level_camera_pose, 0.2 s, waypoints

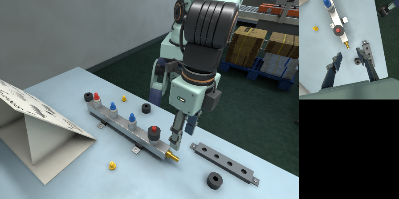R 99 351 282, 0 100 1, 68 0 73, 58. Base. Camera 496, 2 63 77, 100 -3 0
R525588321500600501568500573058 B500500500

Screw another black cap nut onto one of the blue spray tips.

R531591317500600500527500596058
